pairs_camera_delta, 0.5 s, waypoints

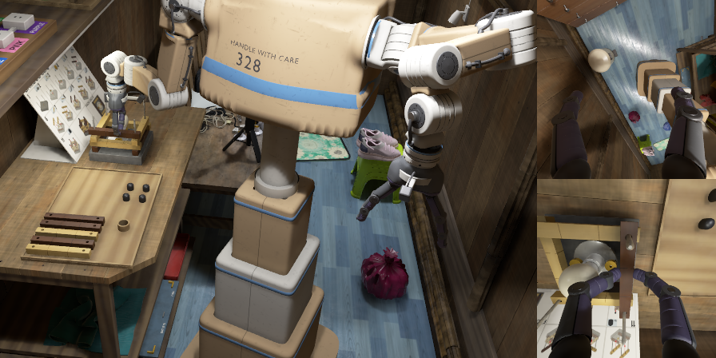R -493 -162 1894, -9 82 57, -5 57 -82, 13, tips 0 -15 145, 0 15 146. L 241 87 1033, -7 81 58, -91 -29 29, 126, tips 0 75 146, 0 -74 147. Base. Camera 1113, 7 -82 -57

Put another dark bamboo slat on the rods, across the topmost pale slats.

R: position x=+0 y=+4 z=+2 rotation rx=+0.1 ry=-0.1 rz=+0.2 grip=+5 thumb thumb_x=+0 thumb_y=-2 thumb_z=+0 index index_x=+0 index_y=+2 index_z=+0 | L: position x=+0 y=+0 z=+0 | base forward=+0 left=+0 turn_left=+0.0
